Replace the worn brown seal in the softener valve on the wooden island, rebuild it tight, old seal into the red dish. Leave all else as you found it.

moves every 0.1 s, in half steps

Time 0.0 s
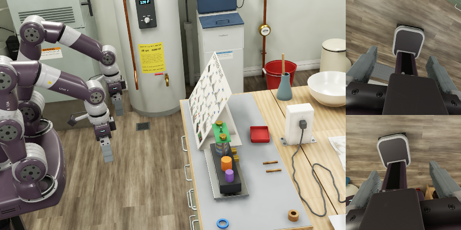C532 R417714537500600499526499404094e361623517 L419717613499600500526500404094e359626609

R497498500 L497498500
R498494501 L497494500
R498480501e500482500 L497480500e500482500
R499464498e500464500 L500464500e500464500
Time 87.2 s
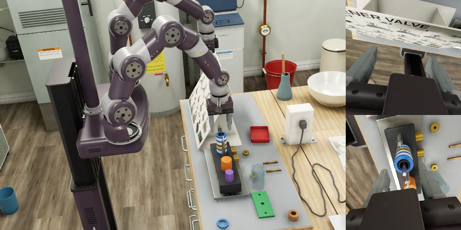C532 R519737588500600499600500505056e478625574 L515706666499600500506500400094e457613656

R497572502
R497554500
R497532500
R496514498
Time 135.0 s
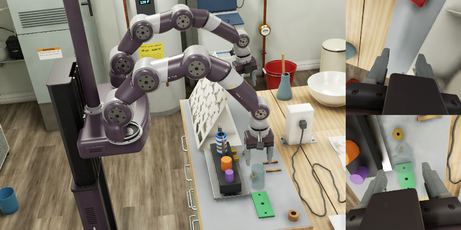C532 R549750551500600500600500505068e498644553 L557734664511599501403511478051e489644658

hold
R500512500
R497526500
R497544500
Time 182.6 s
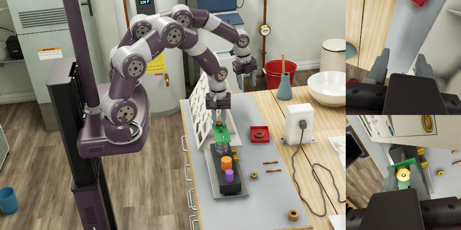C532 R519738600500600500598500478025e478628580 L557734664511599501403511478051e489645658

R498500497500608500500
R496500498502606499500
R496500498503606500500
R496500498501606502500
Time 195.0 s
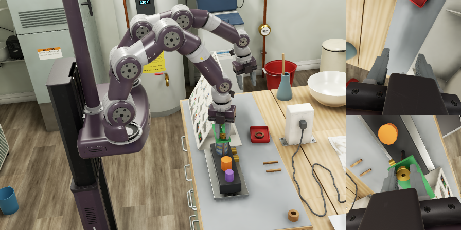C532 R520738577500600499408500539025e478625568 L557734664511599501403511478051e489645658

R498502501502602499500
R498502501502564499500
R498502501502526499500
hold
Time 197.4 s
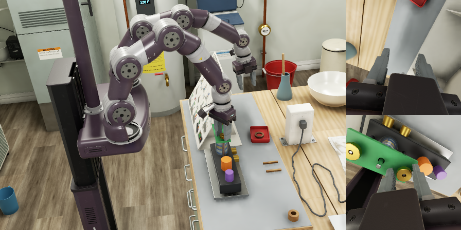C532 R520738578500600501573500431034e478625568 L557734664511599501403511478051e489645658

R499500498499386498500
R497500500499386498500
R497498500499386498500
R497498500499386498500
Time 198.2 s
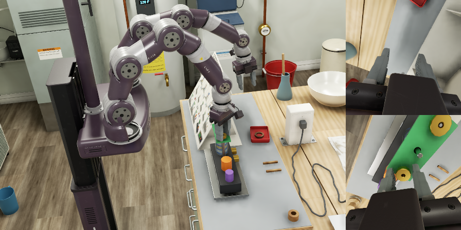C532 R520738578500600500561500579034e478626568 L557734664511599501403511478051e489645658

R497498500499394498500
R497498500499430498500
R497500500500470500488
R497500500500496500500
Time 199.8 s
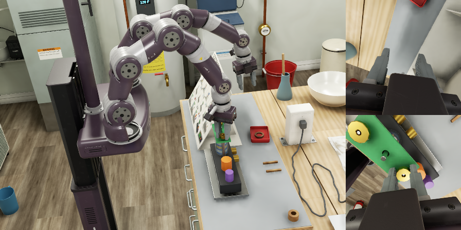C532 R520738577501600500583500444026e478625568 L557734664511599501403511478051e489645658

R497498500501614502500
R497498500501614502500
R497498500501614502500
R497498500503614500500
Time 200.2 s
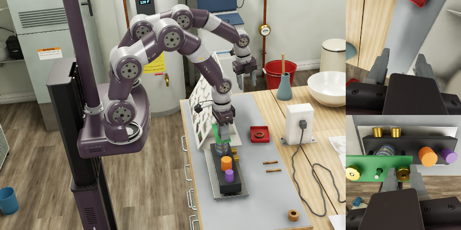C532 R520738577500600500515500401026e478625568 L557734664511599501403511478051e489645658

R497498500502614499500
R497498500502614499500
R497498500503614500500
R497498500503616500500
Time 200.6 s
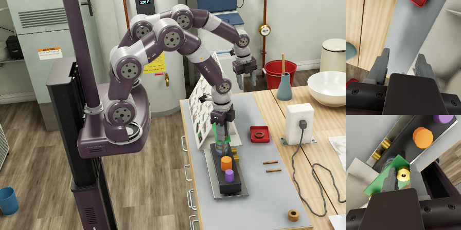C532 R520738577500600499445500416026e478625568 L557734664511599501403511478051e489645658

R497498500503616500500
R497498500500614500500
R497498500500614500500
R497498500500614500500
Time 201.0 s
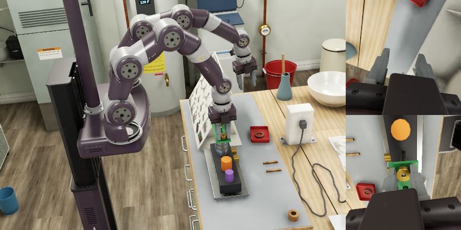C532 R520738577500600500400500495026e478625568 L557734664511599501403511478051e489645658

R497498500502614499500
R497498500502614499500
R497498500501608502500
R497498500501570502500
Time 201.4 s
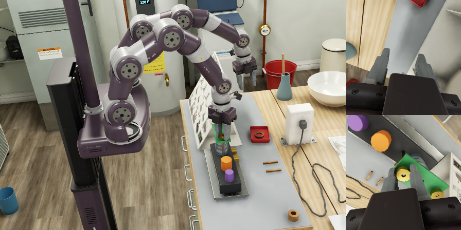C532 R520738577500600500428500569026e478625568 L557734664511599501403511478051e489645658

hold
hold
hold
R497498500500496500510
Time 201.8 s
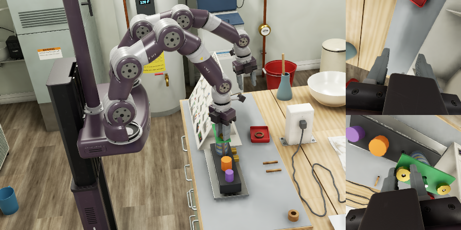C532 R520738577500600500437500577026e478625568 L557734664511599501403511478051e489645658

R497498500500484500509
R497498500502448499500
R500498500502410499500
R499498498500390500500
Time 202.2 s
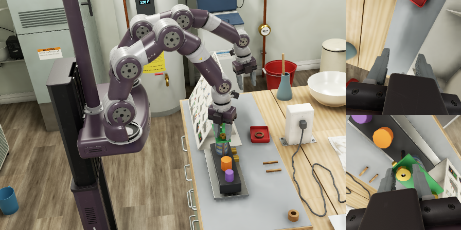C532 R520738578500600500409500541035e478625568 L557734664511599501403511478051e489645658

R499498498499386498500
R497500500499386498500
R497500500500384500500
R497498500500386500500
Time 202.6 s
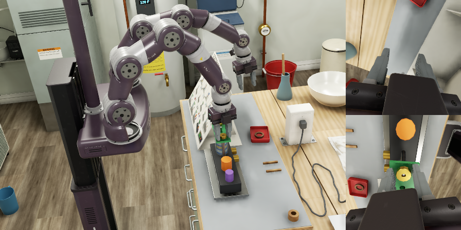C532 R520738578500600500405500470035e478626568 L557734664511599501403511478051e489645658

R499498498500386500500
R497498500499386498500
R497498500499386498500
R497498500499388498500
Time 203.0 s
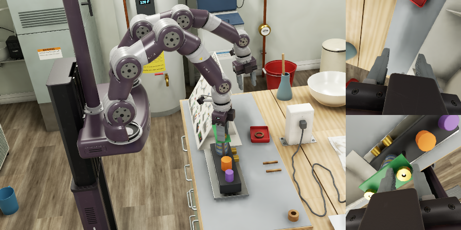C532 R520738578501600500468500405035e478625568 L557734664511599501403511478051e489645658

R499498498498386501500
R499498498498386501500
R497500500500386500500
R497500500499386498500
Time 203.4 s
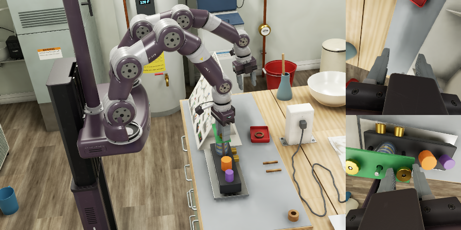C532 R520738578500600500548500412035e478626568 L557734664511599501403511478051e489645658

R497498500499386498500
R497498500499386498500
R497498500500386500500
R499498498500386500500
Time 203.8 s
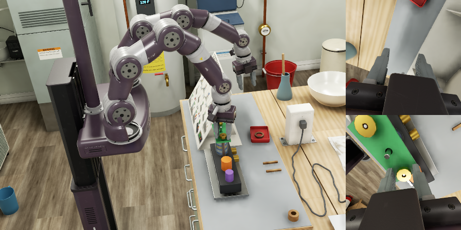C532 R520738578500600500597500477035e478626568 L557734664511599501403511478051e489645658

R499498498499386498500
R499498498499386498500
R497498500500388500500
R497498500500388500500
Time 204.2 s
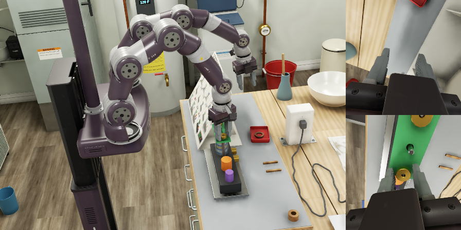C532 R520738578500600500583500556035e478626568 L557734664511599501403511478051e489645658

R497500500499386498500
R497500500499386498500
R497498500500394500500
R499498498500430500500
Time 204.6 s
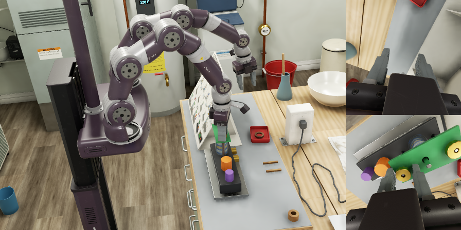C532 R520738578500600500520500598035e478626568 L557734664511599501403511478051e489645658

R499498498502470499488
R497498500502496499500
R497498500500512500500
R497498500500552500500
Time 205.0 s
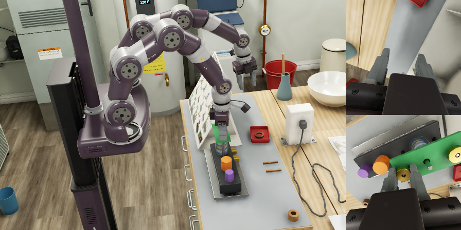C532 R520738577500600500520500598026e478626568 L557734664511599501403511478051e489645658

R497498500500592500500
R497498500500612500496
R497498500500614500500
R497498500501614502500
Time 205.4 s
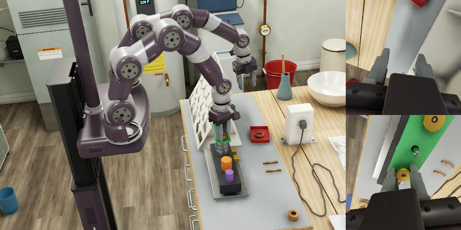C532 R520738577500600500584500554026e478626568 L557734664511599501403511478051e489645658

R497498500501614502500
R497498500500614500500
R497498500500616500500
R498498501503616500500
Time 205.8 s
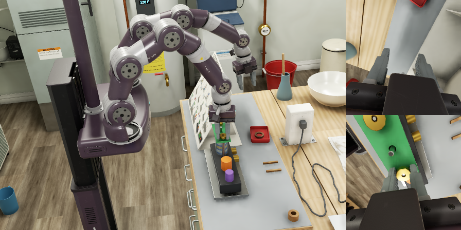C532 R520738577500600500596500473026e478626568 L557734664511599501403511478051e489645658

R498498501503614500500
R498498501501614502500
R497498500501614502500
R497498500501616502500
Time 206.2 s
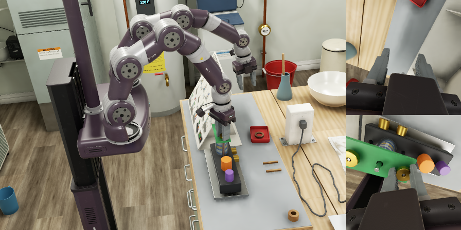C532 R520738577500600500554500416026e478626568 L557734664511599501403511478051e489645658

R497498500502616499500
R497498500502616499500
R497498500503614500500
R497498500503614500500
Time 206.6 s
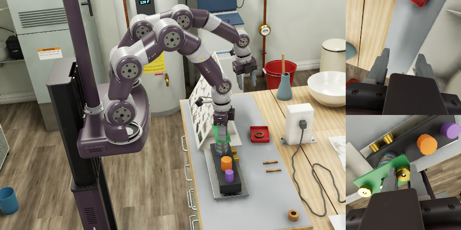C532 R520738577500600500473500404026e478626568 L557734664511599501403511478051e489645658

R497498500503614500500
R499498498502614499500
R499498498500614500500
R499498498500614500500
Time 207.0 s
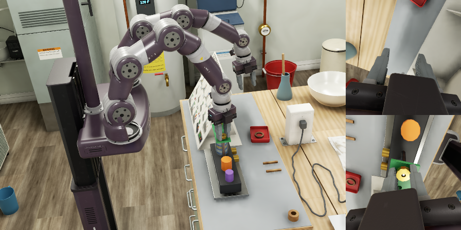C532 R520738577500600500411500455026e478626568 L557734664511599501403511478051e489645658

R499498498503614500500
R497498500503614500500
R497498500500616500500
R497498500500616500500
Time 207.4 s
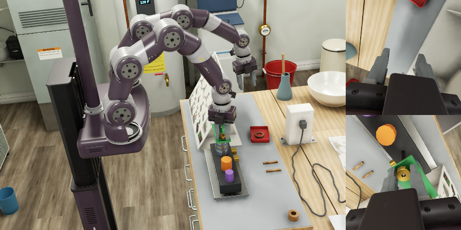C532 R520738577500600500411500546026e478626568 L557734664511599501403511478051e489645658

R497498500500608500500
R497498500500568500500
hold
R497498500500504500500
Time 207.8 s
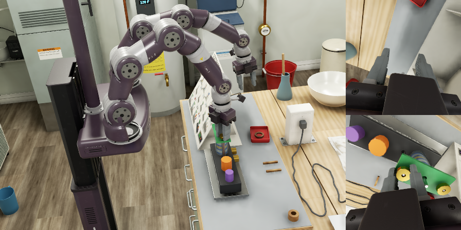C532 R520738577500600500436500577026e478626568 L557734664511599501403511478051e489645658

hold
hold
R497498500500496500510
R497498500500484500509
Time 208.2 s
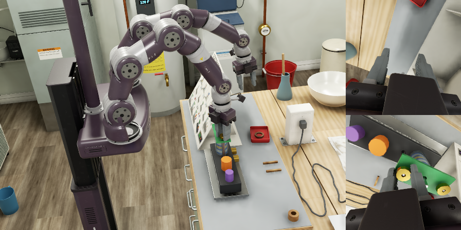C532 R520738577500600500435500576036e478626568 L557734664511599501403511478051e489645658

R497498500500448500500
R499498498500410500500
R499498498500390500500
R499498498500386500500
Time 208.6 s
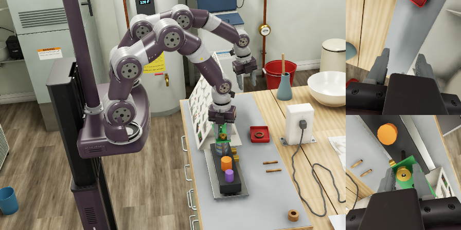C532 R520738577500600500402500522035e478626568 L557734664511599501403511478051e489645658

R497498500500386500500
R497498500499386498500
R497500500499384498500
R497500500500386500500
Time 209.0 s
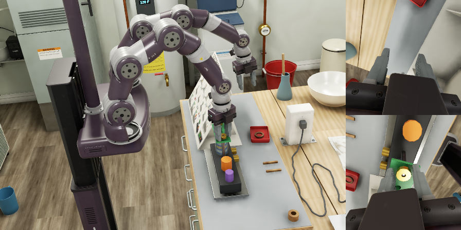C532 R520738578500600500419500442035e478625568 L557734664511599501403511478051e489645658

R499498498500386500500
R499498498500386500500
R497498500500386500500
R497498500499386498500
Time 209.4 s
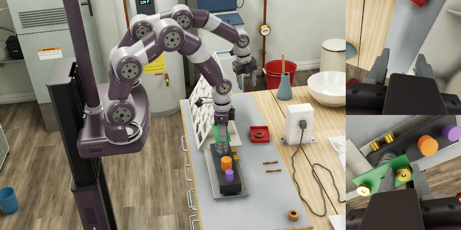C532 R520738578500600500488500401035e478626568 L557734664511599501403511478051e489645658

R499498498499386498500
R497498500499386498500
R497498500500386500500
R497500500500386500500
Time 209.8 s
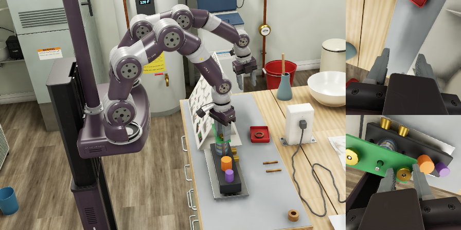C532 R520738578500600501565500424035e478625568 L557734664511599501403511478051e489645658

R499500498499386498500
R499498498499386498500
R497498500499386498500
R497498500499388498500
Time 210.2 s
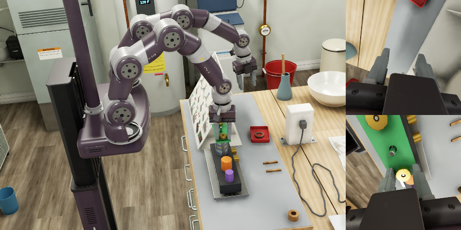C532 R520738578500600500600500497035e478626568 L557734664511599501403511478051e489645658

R497498500499386498500
R497498500499386498500
R499498498499386498500
R499498498500386500500
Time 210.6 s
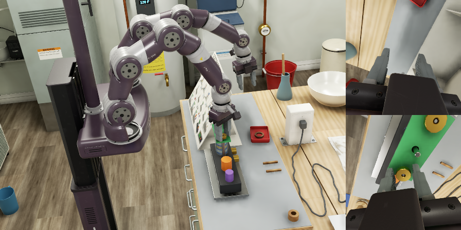C532 R520738577500600500569500572035e478626568 L557734664511599501403511478051e489645658

R497498500500386500500
R497500500499394498500
R497500500499430498500
R497498500500470500488
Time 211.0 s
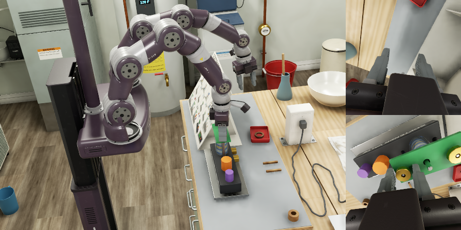C532 R520738578500600500514500599035e478626568 L557734664511599501403511478051e489645658

R499498498500496500500
R499498498500514500500
R499498498500552500500
R499498498502592499500
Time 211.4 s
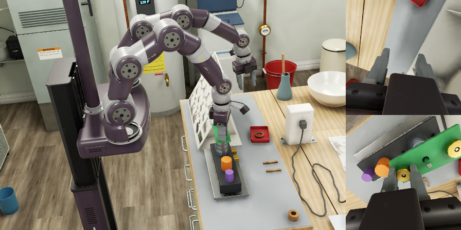C532 R520738577500600500537500593026e478626568 L557734664511599501403511478051e489645658

R499498498502610499496
R499498498500614500500
R499498498501614502500
R499498498501614502500
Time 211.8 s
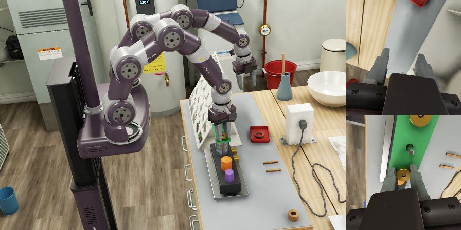C532 R520738578500600500594500535026e478626568 L557734664511599501403511478051e489645658

R499498498500616500500
R499498498500616500500
R499498498501614502500
R499498498501614502500
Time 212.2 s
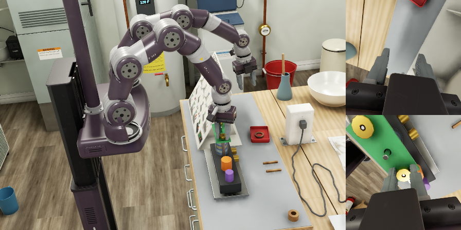C532 R520738578500600500593500463026e478626568 L557734664511599501403511478051e489645658

R499498498501614502500
R497498500500616500500
R497498500502614499500
R497498500502614499500
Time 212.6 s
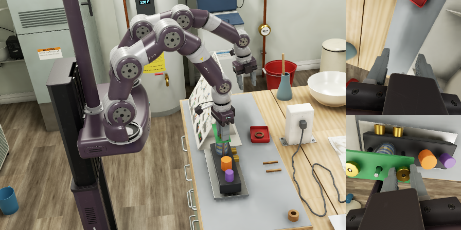C532 R520738577500600500535500406026e478626568 L557734664511599501403511478051e489645658

R497498500503616500500
R497498500503616500500
R497498500501614502500
R497498500501614502500
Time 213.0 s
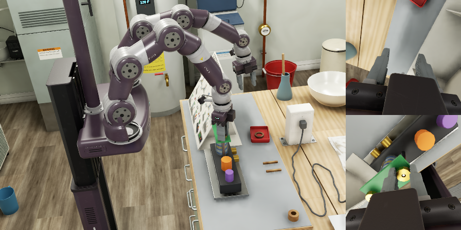C532 R520738577500600500445500416026e478626568 L557734664511599501403511478051e489645658

R497498500502614499500
R497498500502616499500
R497498500502616499500
R497498500503614500500
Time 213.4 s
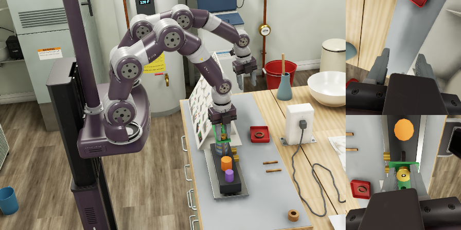C532 R520738577500600500401500485026e478626568 L557734664511599501403511478051e489645658

R498498501503614500500
R498498501500614500500
R498498501500614500500
R498498501500608500500
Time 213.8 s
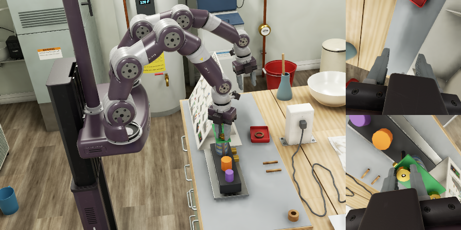C532 R520738577500600500422500563026e478626568 L557734664511599501403511478051e489645658

R498498501500568500500
R498498501500526500500
hold
hold
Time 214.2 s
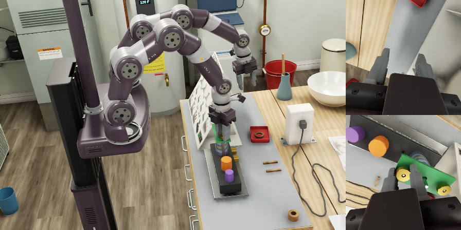C532 R520738577500600500437500578026e478626568 L557734664511599501403511478051e489645658

R499498498500494500510
R499498498500484500509
R499498498500448500500
R497498500500408500500
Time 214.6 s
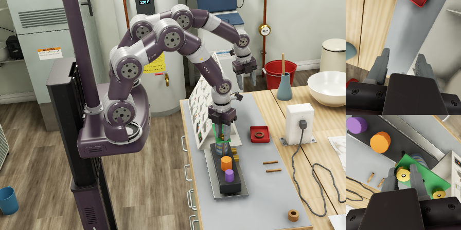C532 R520738577500600500425500566026e478626568 L557734664511599501403511478051e489645658

R497498500500390500500
R497498500500386500500
R497498500500386500500
R499498498500386500500
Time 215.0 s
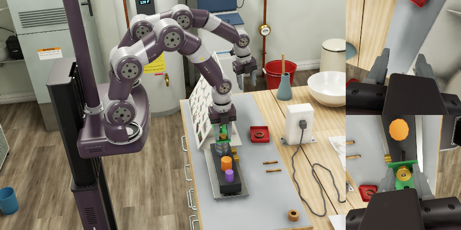C532 R520738577500600500402500480035e478626568 L557734664511599501403511478051e489645658

R499498498500386500500
R497500500499386498500
R497500500499388498500
R497498500500386500500
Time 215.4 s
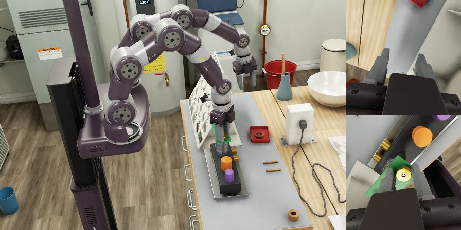C532 R520738577500600500449500414035e478626568 L557734664511599501403511478051e489645658

R499498498500386500500
R499498498500386500500
R497498500500386500500
R497498500499386498500
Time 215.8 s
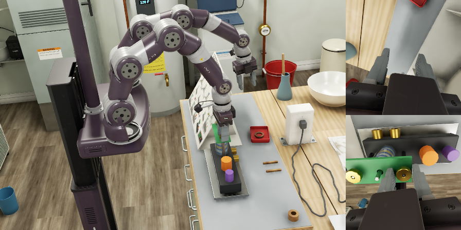C532 R520738577500600500529500404035e478626568 L557734664511599501403511478051e489645658

R497498500499386498500
R497498500499386498500
R499498498499386498500
R498500497500386500500
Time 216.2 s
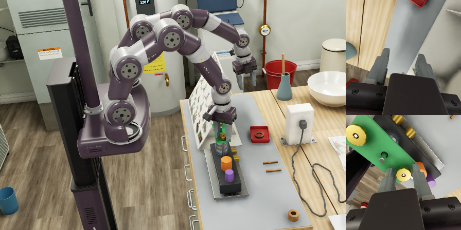C532 R520738577500600500590500457035e478626568 L557734664511599501403511478051e489645658

R497500500500388500500
R497498500499388498500
R497498500499386498500
R497498500499386498500
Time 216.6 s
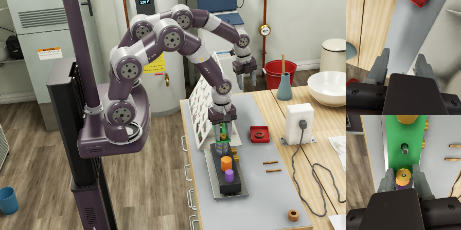C532 R520738577500600500593500538035e478626568 L557734664511599501403511478051e489645658

R499498498499386498500
R499498498499386498500
R497498500500386500500
R497498500500394500500
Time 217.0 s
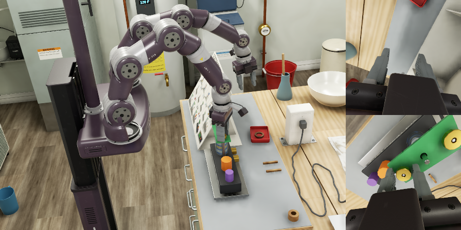C532 R520738577500600500544500590035e478626568 L557734664511599501403511478051e489645658

R499498498500430500500
R499500498499470498483
R497500500500496500500
R497500500500512500500
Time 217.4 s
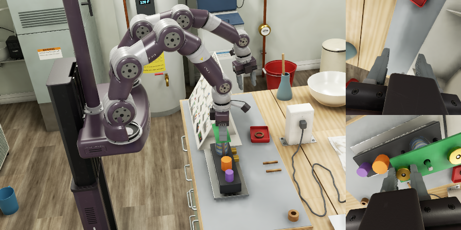C532 R520738577500600500513500599027e478626568 L557734664511599501403511478051e489645658

R497500500500548500500
R497500500502584499500
R497500500502604499500
R497500500503608500500
